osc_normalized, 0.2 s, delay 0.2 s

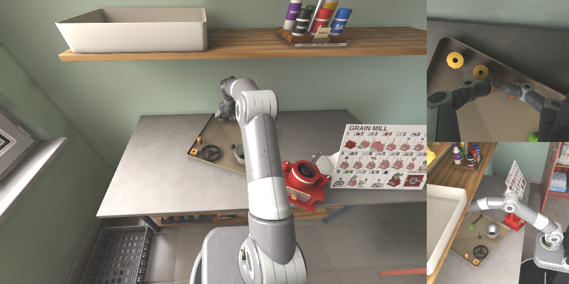R 818 25 854, 25 -6 -97, 0 -100 6, 20, tips 0 -23 158, 30 125 157, 0 20 160, -30 124 157. Base. Camera 20 154 1503, 68 -3 -73, -4 -100 0

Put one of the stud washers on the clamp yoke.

[-0.001, -0.002, -0.026, 0.000, 0.001, 0.007, 0.73, 0.000, 0.000, 0.000, 0.000, 0.000, 0.000, 0.000, 0.000, 0.000, 0.000, 0.000, 0.000, 0.000, 0.000, 0.000]
